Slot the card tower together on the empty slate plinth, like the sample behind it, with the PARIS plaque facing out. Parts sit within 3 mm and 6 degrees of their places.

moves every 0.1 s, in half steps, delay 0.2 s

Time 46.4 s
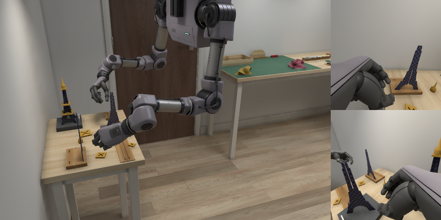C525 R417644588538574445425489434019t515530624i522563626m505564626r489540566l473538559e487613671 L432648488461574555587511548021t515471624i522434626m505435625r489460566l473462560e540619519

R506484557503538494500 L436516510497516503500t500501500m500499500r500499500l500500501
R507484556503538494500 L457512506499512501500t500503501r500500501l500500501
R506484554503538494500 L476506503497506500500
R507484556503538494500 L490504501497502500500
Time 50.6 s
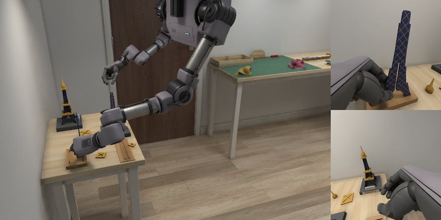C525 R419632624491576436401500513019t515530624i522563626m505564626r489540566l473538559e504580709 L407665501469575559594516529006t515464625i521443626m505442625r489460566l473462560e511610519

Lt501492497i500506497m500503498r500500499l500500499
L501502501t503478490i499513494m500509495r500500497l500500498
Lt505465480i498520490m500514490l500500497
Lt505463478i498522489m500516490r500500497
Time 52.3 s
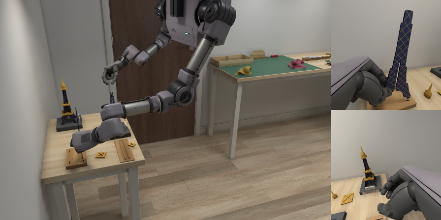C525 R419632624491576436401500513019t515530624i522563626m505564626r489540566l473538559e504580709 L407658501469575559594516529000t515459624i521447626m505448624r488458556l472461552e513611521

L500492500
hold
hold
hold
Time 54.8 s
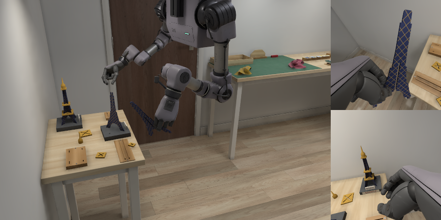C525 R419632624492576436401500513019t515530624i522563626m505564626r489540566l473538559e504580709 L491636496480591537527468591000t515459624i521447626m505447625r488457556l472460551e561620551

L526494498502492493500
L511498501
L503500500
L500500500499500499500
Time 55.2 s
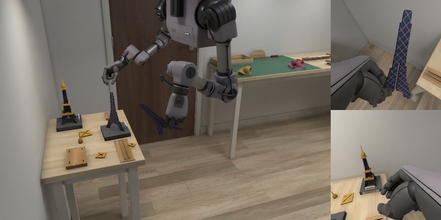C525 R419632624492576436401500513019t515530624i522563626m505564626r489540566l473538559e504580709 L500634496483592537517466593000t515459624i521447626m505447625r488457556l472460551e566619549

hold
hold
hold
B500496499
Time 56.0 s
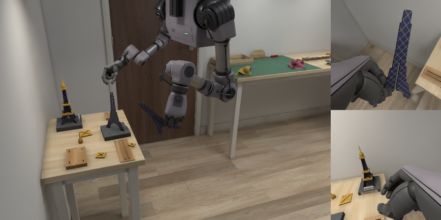C525 R418632627491576436401500514019t515530624i522563626m505564626r489540566l473538559e504580711 L498634499484592536517467593000t515459624i521447626m505447625r488457556l472460551e565619551

B495455491
B494449489
B493443488
B492439487
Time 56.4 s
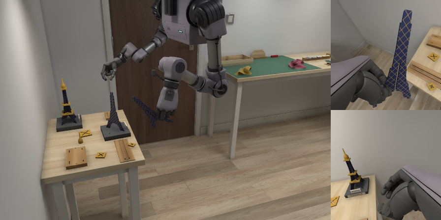C525 R413632646489576436401500516019t515530624i522563626m505564626r489540566l473538559e501580726 L490634515485592536519467592000t515459624i521447626m505447625r488457556l472460551e559619565

Li498525487 B492436487
B491432486
B491431486
B491431486
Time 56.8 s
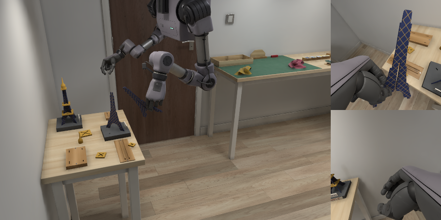C525 R406632677487576437402500520019t515530624i522563626m505564626r489540566l473538559e497580752 L478634543487592537523466591000t515459624i521447626m505448625r488457556l472460551e549619589

B492432486
B492433486
B492436486
B492439487
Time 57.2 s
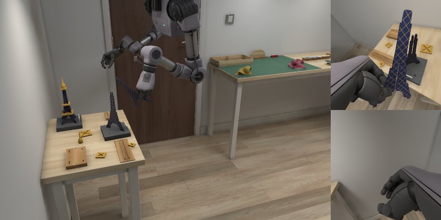C525 R399632711484576438403500524019t515530624i522563626m505564626r489540566l473538559e494580782 L465634575488592538527466590000t515459624i521447626m505448625r488457556l472460551e538619617

B493443488
B494449489
B495456491
B496464493
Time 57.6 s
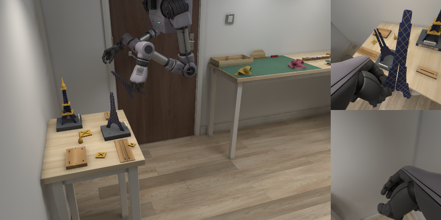C525 R395632741482577438404500528019t515530624i522563626m505564626r489540566l473538559e492580809 L456634602490592538530466589000t515459624i521447626m505448625r488457556l472460551e530619642

B497472494
B497480495
B498488497
hold
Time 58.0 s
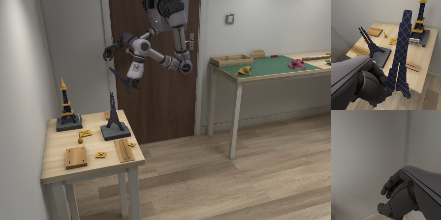C525 R393632757481576439405500530019t515530624i522563626m505564626r489540566l473538559e491580825 L451634617491592538532466589000t515459624i521447626m505448625r488457556l472460551e526619658

hold
hold
hold
hold
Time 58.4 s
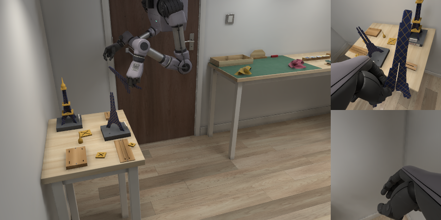C525 R393632759480576439405500530019t515530624i522563626m505564626r489540566l473538559e492580828 L451634619491592538532467589000t515459624i521447626m505448625r488457556l472460551e525619661

hold
L499496496499498501500
L499492493496494501500
L498486486494486503500
L495480480493480504500
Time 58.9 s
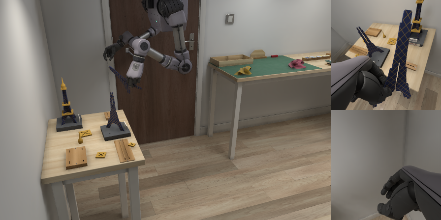C525 R393632759480576439405500530019t515530624i522563626m505564626r489540566l473538559e492580828 L450634619490592538532467589000t515459624i521447626m505448625r488457556l472460551e525619660

L492472470488474505500
L490466466484470506500
L489464464484468506500t507466481i498526486
L489464461483466508500
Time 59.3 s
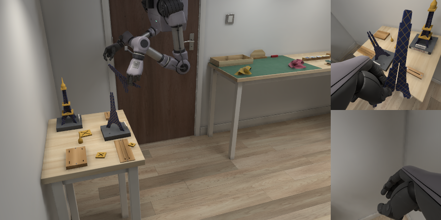C525 R393632759480576439405500530019t515530624i522563626m505564626r489540566l473538559e492580828 L449630614483594530520473594000t515459624i521447626m505448625r488457556l472460551e521620661

L489464461481464506500
L489462461483464508500
L488464463484466506500
L489464461484466506500
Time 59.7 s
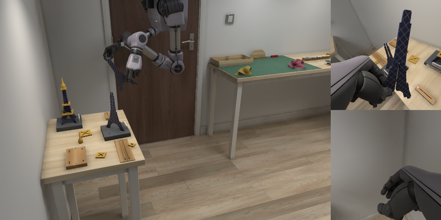C525 R393632759480576439405500530019t515530624i522563626m505564626r489540566l473538559e492580828 L447622605472595512496486599000t515459624i521447626m505448624r488457556l472460551e512620663

L488464463483464508500
L488464463481466506500
L488464463481466506500
L488462460483466508500
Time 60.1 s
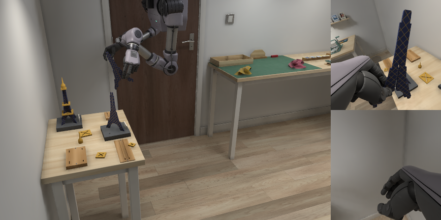C525 R393632759480576439405500530019t515530624i522563626m505564626r489540566l473538559e492580828 L444614596466594493471497596000t515459624i521447626m505448625r488457556l472460551e503621660

L486464461483464508500
L488464463484466506500
L485464462484466506500
L486468461483466508500
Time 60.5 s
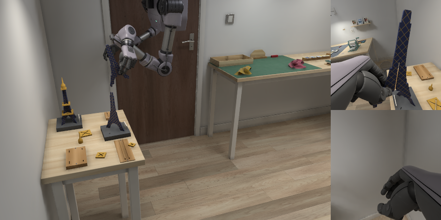C525 R393632759480576439405500530019t515530624i522563626m505564626r489540566l473538559e492580828 L441606587466590472447506585000t515459624i521447626m505448625r488457556l472460551e494620655

L486484461483466508500
L488502463483464508500
L486526464484466506500
L486548464484468506500
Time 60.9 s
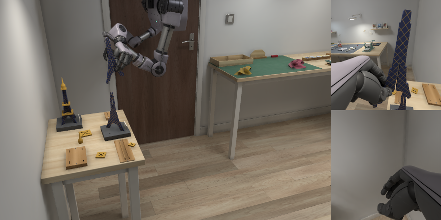C525 R393632759480576439405500530019t515530624i522563626m505564626r489540566l473538559e492580828 L438599578471583453427512567000t515459624i521447626m505448625r488457556l472460551e486618646

L489560470487474506500
L491558476490478507500
L494544484493486504500
L496528490496492501500
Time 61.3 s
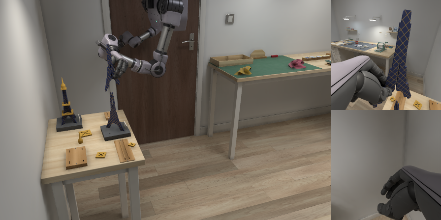C525 R393632759480576439405500530019t515530624i522563626m505564626r489540566l473538559e492580828 L436608570480576438413515546000t515459624i521447626m505448625r488457556l472460551e486618641

L499514496500496500500
Lt505466481m500514492
hold
hold
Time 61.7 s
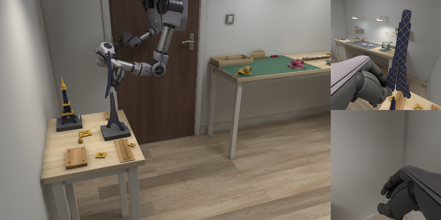C525 R393632759480577439405500530019t515530624i522563626m505564626r489540566l473538559e492580828 L435614567484573434409515539000t515459624i521447626m505448625r488457556l472460551e486618639

L499504501
L497510500501500499500
L499518499503500497500
L497522497503500497500
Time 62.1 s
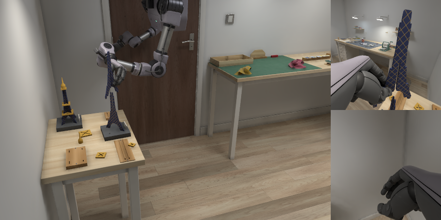C525 R393632759480576439405500530019t515530624i522563626m505564626r489540566l473538559e492580828 L435615567484574434409515539000t515459624i521447626m505448625r488457556l472460551e486618639

L499526499
L500526500503500500500
L500528500
L500534500
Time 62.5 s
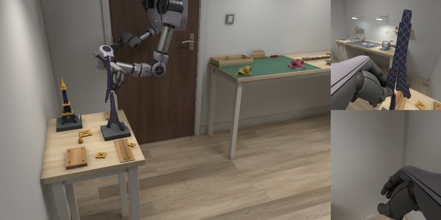C525 R393632759480576439405500530019t515530624i522563626m505564626r489540566l473538559e492580828 L435620567485575435409516539000t515459624i521447626m505448625r488457556l472460551e486618639

L499542501
L500550503
L501554501
L501554501
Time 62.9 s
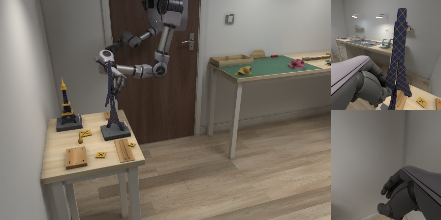C525 R393632759480576439405500530019t515530624i522563626m505564626r489540566l473538559e492580828 L435627567485575436409515539000t515459624i521447626m505448625r488457556l472460551e488619640

L500548500
L499542501i498527485
L499534501
L501528501
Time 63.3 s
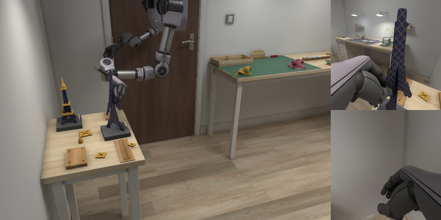C525 R393632759480576439405500530019t515530624i522563626m505564626r489540566l473538559e492580828 L435638567485575436409515539000t515459624i521447626m505448625r488457556l472460551e490619642

L501522501
L500518500
L499512499
L500508500
